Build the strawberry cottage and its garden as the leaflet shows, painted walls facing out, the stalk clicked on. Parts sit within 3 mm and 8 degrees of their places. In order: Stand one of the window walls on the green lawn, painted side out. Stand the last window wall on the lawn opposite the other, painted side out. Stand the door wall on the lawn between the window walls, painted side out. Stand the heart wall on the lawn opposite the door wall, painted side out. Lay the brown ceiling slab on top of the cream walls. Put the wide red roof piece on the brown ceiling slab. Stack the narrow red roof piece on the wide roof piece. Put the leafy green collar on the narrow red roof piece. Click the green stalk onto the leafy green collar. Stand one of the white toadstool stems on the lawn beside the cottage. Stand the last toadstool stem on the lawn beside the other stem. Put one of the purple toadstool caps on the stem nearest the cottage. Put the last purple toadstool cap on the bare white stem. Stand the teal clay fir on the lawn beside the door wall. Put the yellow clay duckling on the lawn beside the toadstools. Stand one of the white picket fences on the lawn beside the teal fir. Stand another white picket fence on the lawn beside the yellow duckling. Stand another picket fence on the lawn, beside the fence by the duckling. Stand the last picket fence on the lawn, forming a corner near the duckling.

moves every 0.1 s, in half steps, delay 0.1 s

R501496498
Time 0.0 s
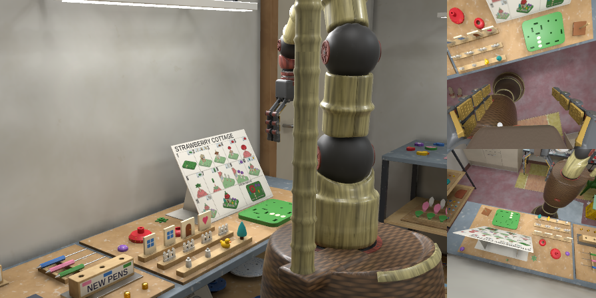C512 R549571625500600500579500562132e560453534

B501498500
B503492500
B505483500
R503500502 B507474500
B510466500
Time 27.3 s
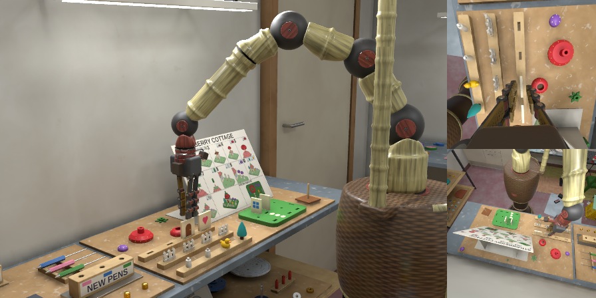C512 R469629630500600500423500564023e548491620

R503524499
R503522499499500502477
R503518499
R504512500500500500500
hold
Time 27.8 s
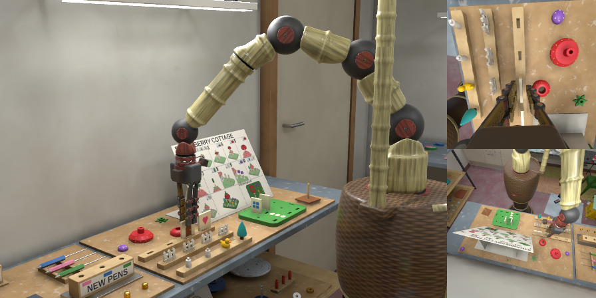C512 R469635630500600499423500564023e546494621

R503498499
hold
hold
R503484499
R504468500
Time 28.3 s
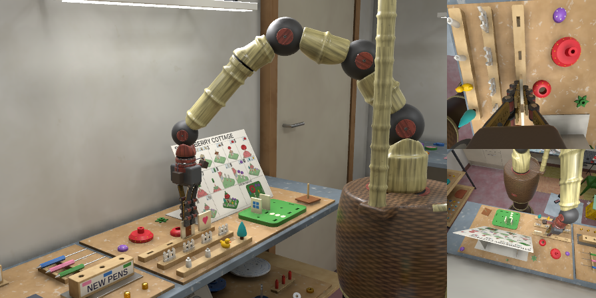C512 R469636630500600499423500564006e545495621

R516452504
R534446512
R560446524
R582452534
R593464543
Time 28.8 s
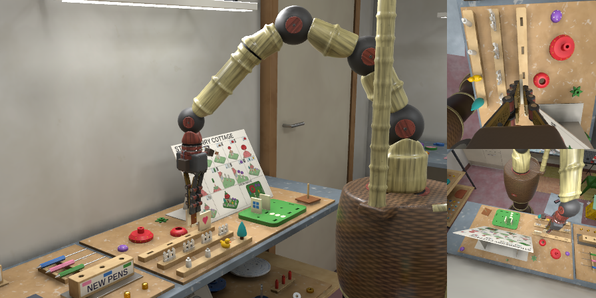C512 R475625633499600499423500564006e554486621

R593476550
R593488555
R591494558
R589498562
R588500563
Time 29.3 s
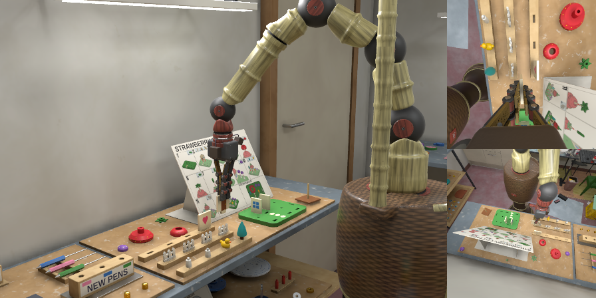C512 R500620646499600499423500564006e570475627

R588502563
R587506565
R585508569
R583508569
R578514569
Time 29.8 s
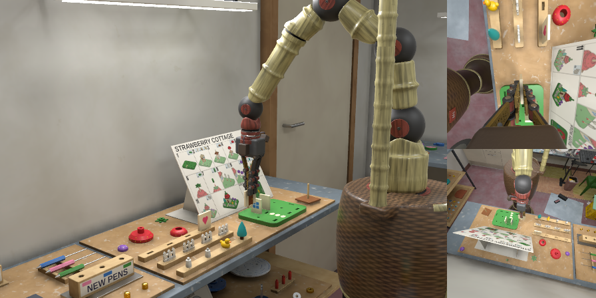C512 R523622664499600499423500564006e581471635

R567518568
R550528558
R529534546
R509532528
R499522513
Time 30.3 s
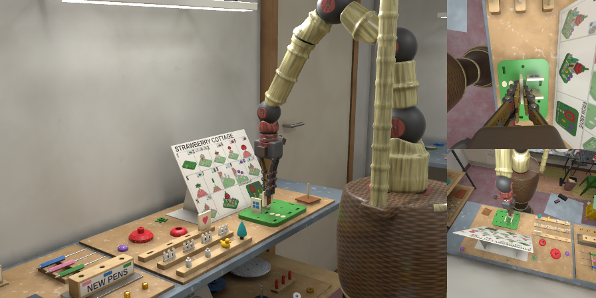C512 R538629680499600499423500564006e585474645

R498508503
hold
hold
hold
R502498501
